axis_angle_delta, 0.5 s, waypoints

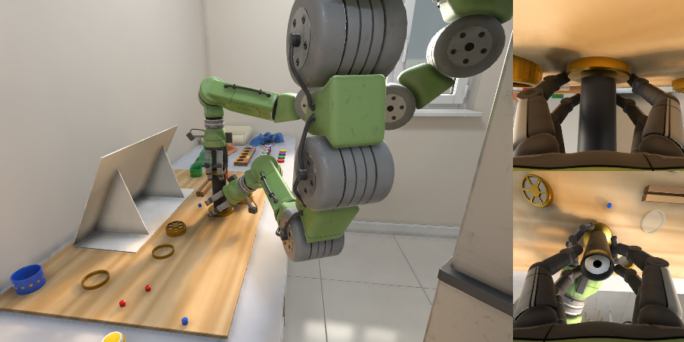R 596 114 948, 0 1 -100, 76 -65 0, 45, tips 19 -30 146, 18 31 146, -18 32 146, -18 -31 147. L 603 116 836, 74 26 -62, -33 94 0, 80, tips 19 48 146, 18 -48 146, -18 -32 146, -18 31 145. Base. Camera -160 513 1260, 76 -56 -34, -60 -80 -2

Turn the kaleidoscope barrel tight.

right position: -0.1 0.0 0.0; rotation: 0.00 0.00 1.00 64.9; gripper: 4.5; thumb: 0.0 -0.1 0.0; index: 0.0 0.0 0.0; middle: 0.0 -0.1 0.0; ring: 0.0 0.0 0.0
left position: -0.1 0.0 -0.2; rotation: 0.62 0.73 -0.29 0.4; gripper: 6.5; thumb: 0.0 -1.0 0.0; index: -0.1 1.6 0.0; middle: 0.0 0.0 0.0; ring: 0.0 0.0 0.1
base: 0.0 0.0 0.0
